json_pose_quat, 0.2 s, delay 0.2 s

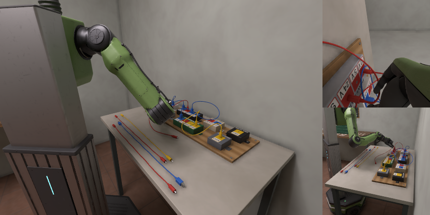R 459 -356 912, 50 -62 -60, 79 61 2, 13, tips 15 27 124, 16 66 125, 7 44 74, -10 40 66. Base. Camera -539 -450 1258, 93 10 -36, 10 -99 -2
{"arm": {"position": [0.459, -0.356, 0.912], "rotation": [0.404, 0.398, 0.802, -0.187], "gripper": 0.013, "thumb": [0.015, 0.027, 0.124], "index": [0.016, 0.066, 0.125], "middle": [0.007, 0.044, 0.074], "ring": [-0.010, 0.040, 0.066]}, "base": [0.000, 0.000, 0.000]}

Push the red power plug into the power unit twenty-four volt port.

{"arm": {"position": [0.459, -0.357, 0.921], "rotation": [0.406, 0.399, 0.801, -0.187], "index": [0.015, 0.067, 0.125], "middle": [0.006, 0.044, 0.075]}}
